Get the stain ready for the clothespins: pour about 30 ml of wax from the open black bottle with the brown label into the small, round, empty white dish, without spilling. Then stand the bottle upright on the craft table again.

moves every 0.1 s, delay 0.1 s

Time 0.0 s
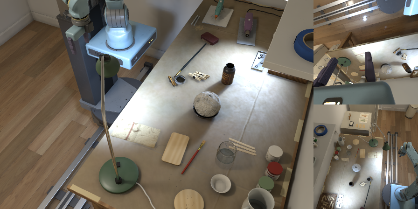C549 R422693506499600500547501588072e441625583

hold
R505501502500500499500
R512502504501501497500
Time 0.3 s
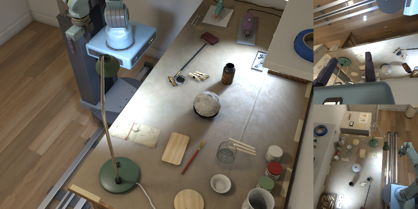C549 R423693506499600500547501588072e441625583

R524505508501503495500
R537508511501505492500
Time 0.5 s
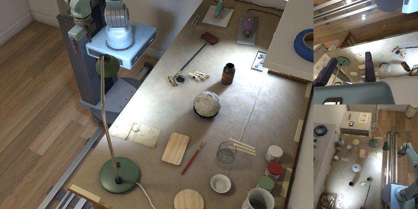C549 R426694507502600500548499588072e441625584

R549510514503510489500
R557512515505516487500
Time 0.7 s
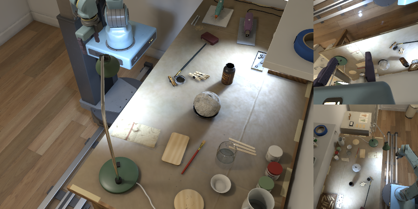C549 R435696510509600501552494585072e442625586

R560514514506520487500
R562515512508524487500
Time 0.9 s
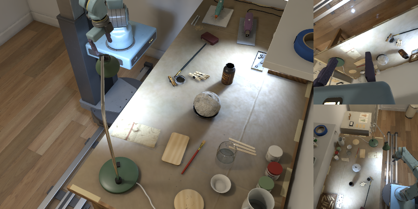C549 R448699513519598503562485577072e443624588

R561515509510526487500
R562516508512528488500
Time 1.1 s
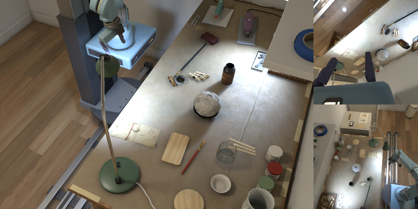C549 R462703515530595504573474563072e444624588

R561517506514529488500
R562518504517530488500
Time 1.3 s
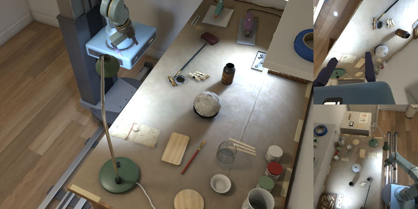C549 R476706516539592506582462543072e446625587

R561519502519529489500
R559519501519529489500
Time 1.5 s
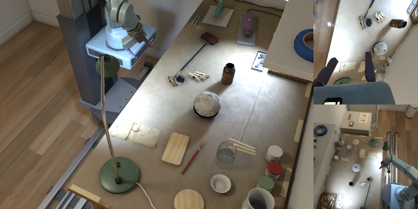C549 R489710517549587508585451518072e448625583

R559520499521528490500
R559520498523527490500
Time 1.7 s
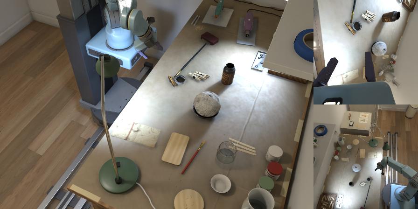C549 R502714517558581508582443492072e452627578

R560522497525527490500
R560522497526526490500
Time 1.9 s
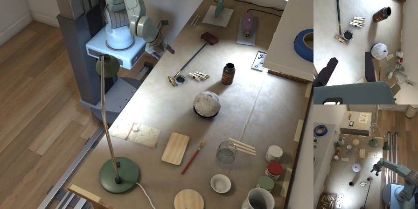C549 R516719516566575510573441465072e456629571

R558522496526524491500
R558523496528523491500e528523467
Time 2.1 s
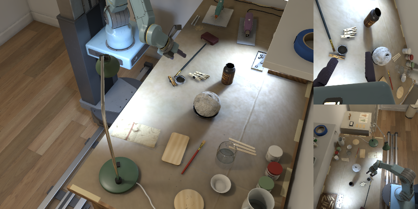C549 R529724515573567511559445441072e463633564

R557523495529521491500
R557525494530520492500
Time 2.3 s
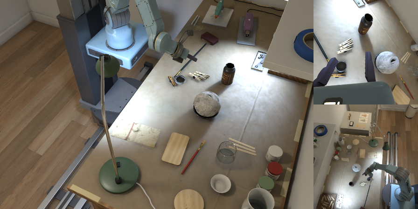C549 R541729515580559512544457421072e469638557

R553523495528518492500
R547521496526515493500
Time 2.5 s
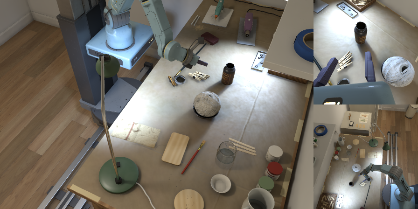C549 R554734513585552513530474408072e476645550

R536517496521511494500
R525512497514507496500
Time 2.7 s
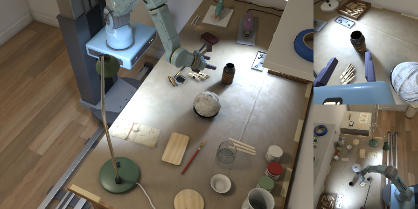C549 R563738512588545513519491402072e482651545

R513506498507503498500
R505502499503501499500
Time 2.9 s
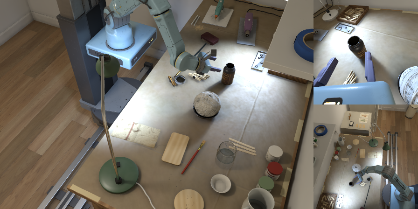C549 R568740512590542513515499401072e486655543

hold
hold
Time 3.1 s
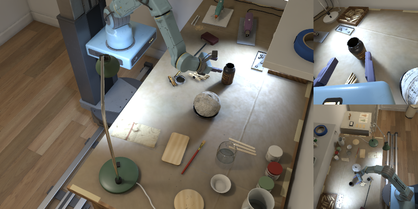C549 R569741512590541513514501401072e487657542

hold
R504502501
R508506503
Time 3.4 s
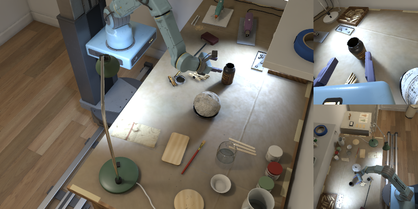C549 R569741512590541513514500401072e487657542

R514512504
R517517504
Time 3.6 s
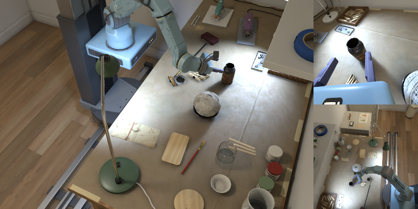C549 R571743513590541513514500401072e488658542

R519521505
R520522506
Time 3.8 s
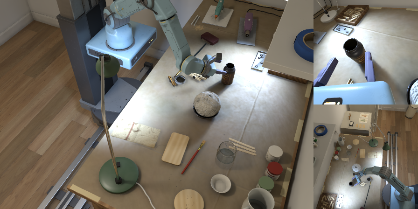C549 R575747513590541513514500401072e491661541

R521521506
R519517506
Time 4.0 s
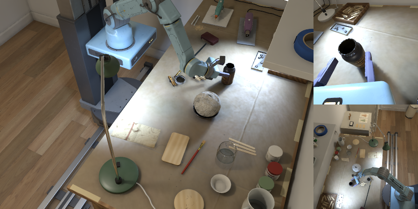C549 R580752515590541513514500401072e495665540

R515512506
R512507504
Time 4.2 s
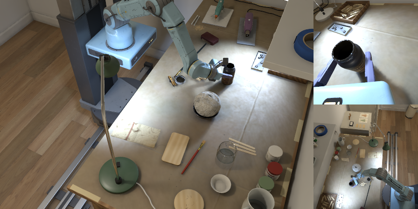C549 R584755516590541513514500401072e499668539

R506503502
hold
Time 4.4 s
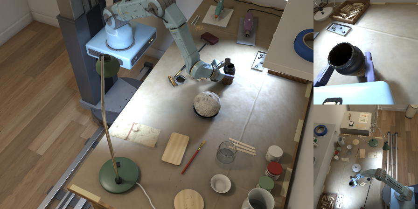C549 R586756517590541513514500401072e501670539

hold
R499500500499500499480
hold
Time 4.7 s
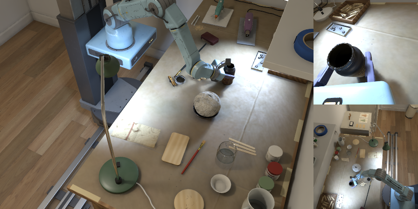C549 R586756517590541513514500401072e501671540

R500500500500500500500
hold
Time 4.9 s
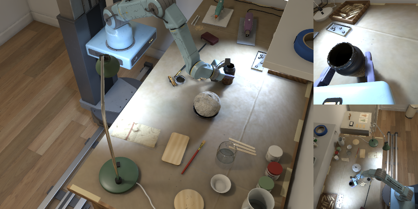C549 R586756517591540513514499401061e501671539

hold
hold
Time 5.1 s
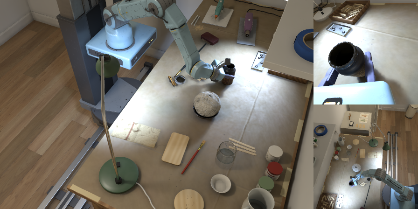C549 R586756517591540513514499401056e501671539

R500494500500500500494
R500486500
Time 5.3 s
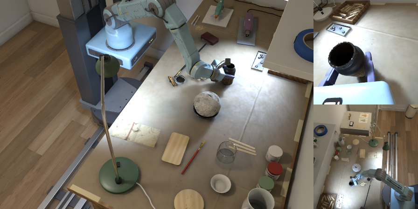C549 R586756517591540513514499401056e501671539

R500476499500501500500
R499468498
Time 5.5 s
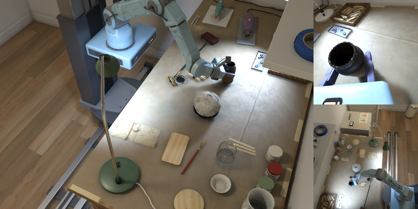C549 R586752517591541513514499401056e500669540

R498459496501502500500
R498454492500504500500
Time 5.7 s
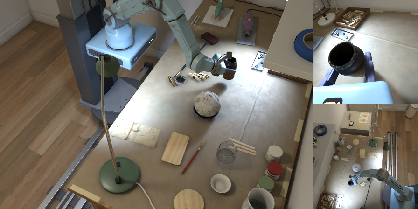C549 R586744516591540512513499401055e498664543

R497450488500505500500
R496451484500506500500
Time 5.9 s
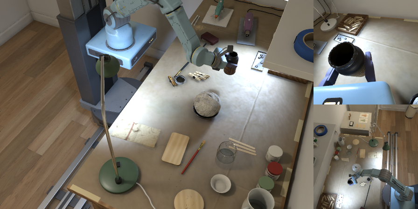C549 R585734514591541508510499400055e495658547

R494454477501506500500
R494460473500506500500
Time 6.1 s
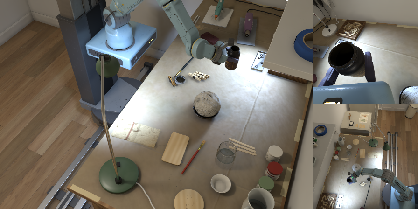C549 R584723510591541504505500400055e492653550

R494468472500505500500
R494476474500503500500
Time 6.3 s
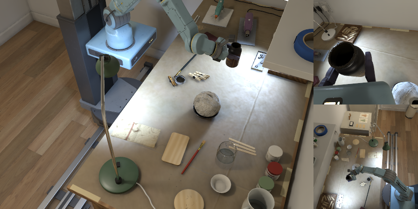C549 R583715504591541500501500400055e489650552

R495486479500502500500
R497491486
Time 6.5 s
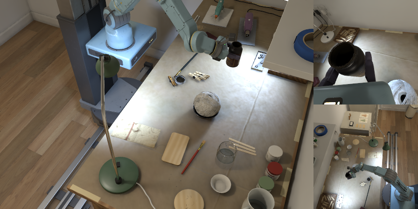C549 R581710498591541499499500400055e487649552

R499496493
hold
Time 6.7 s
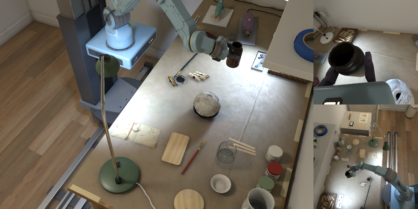C549 R580709496591541498498500400055e487649551

hold
hold
B500497500
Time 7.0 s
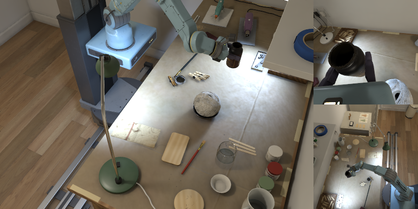C549 R580709496591541498498500400055e487650551

B500486500
B501472500
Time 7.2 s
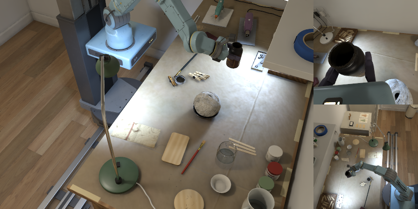C549 R580709495591541498498500400055e487650551

B501459500
B501450500
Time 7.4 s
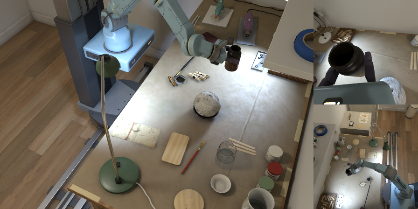C549 R577709488591541498498500400055e485650546

B501445500
B501444500
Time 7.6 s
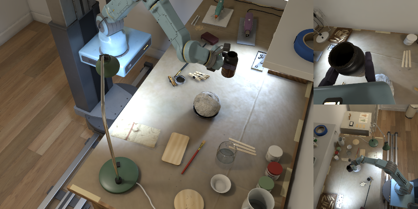C549 R572709478591541498498500400055e480650536

B501447500
B501456500
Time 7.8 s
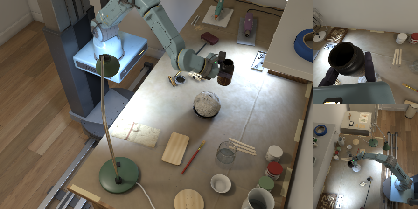C549 R566709467591541498498500400055e474650525

B501468500
B500481500
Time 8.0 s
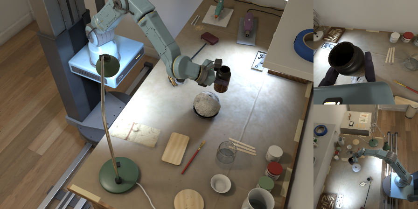C549 R562709458591541498498500400055e469650515

hold
hold
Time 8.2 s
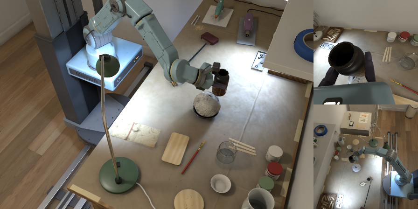C549 R560709455591541498498500400055e467650511

hold
hold
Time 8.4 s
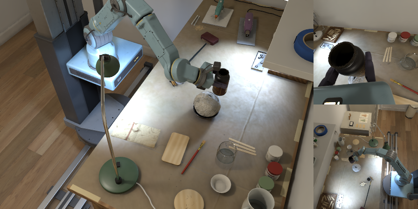C549 R561709456591541498498500400055e467650511

hold
R502500494
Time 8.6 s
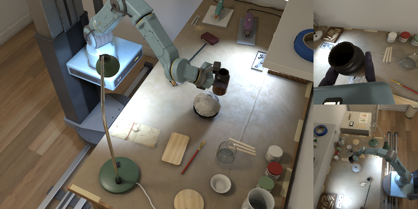C549 R561709456591541498498500400055e467650511

R503500487
R505500477499501500500
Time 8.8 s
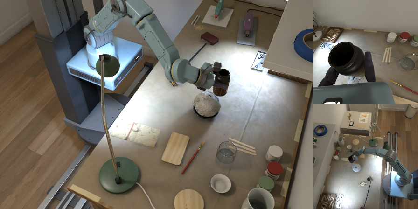C549 R561709454591541498498500400055e468650511

R507499468497502500500
R507500459495504501500
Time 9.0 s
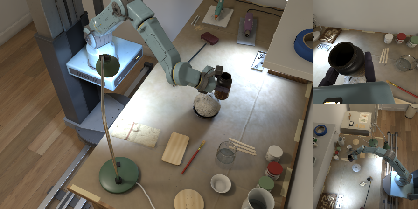C549 R562709448591541497497498400055e469653508

R506501455492507501500
R504501454489509502500
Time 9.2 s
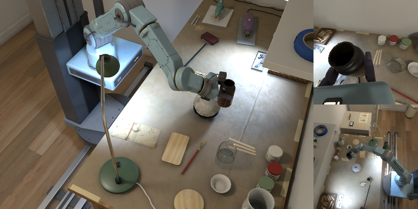C549 R564709439590542492494494400055e471657505

R502502454487510503500
R500502458486510504500
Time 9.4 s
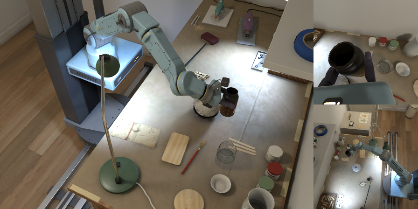C549 R564710429588543482487484402055e474662502

R499504462486511505500
R497506465486511505500
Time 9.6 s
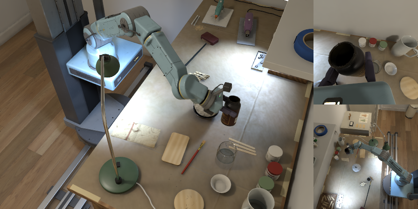C549 R564710420585543471481474405055e476666500

R496507468486511506500
R495507469487511506500
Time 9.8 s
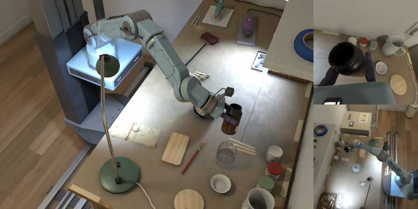C549 R563712412581543459474463410055e478669499

R494509469487511507500
R492512469487511508500
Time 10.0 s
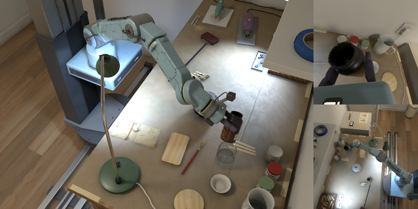C549 R562714405575542449469454417055e480672498

R492513470487511508500
R490515469488512508500
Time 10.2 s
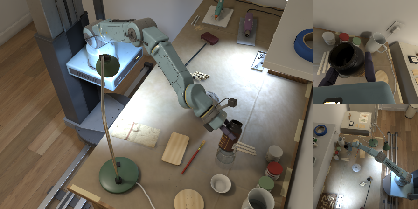C549 R560716399568542439466444424055e482676497

R487518468488511509500
R484521467489511509500
